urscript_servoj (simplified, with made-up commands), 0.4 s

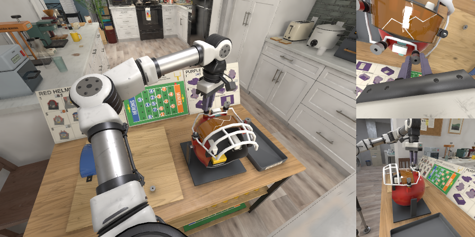R joints -7 107 82 94 72 97 72, 625 -346 324, 0 0 -100, -34 94 0, 22. Torso joints 683. Base. Head -25 43. Camera 245 -36 700, 66 -31 -68, -43 -90 0
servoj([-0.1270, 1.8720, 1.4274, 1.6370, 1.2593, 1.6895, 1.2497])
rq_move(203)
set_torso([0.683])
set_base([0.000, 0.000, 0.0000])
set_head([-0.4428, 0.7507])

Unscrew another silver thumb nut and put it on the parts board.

servoj([-0.1366, 1.9365, 1.4829, 1.6406, 1.2052, 1.6264, 0.3115])
rq_move(255)
set_head([-0.4456, 0.7504])
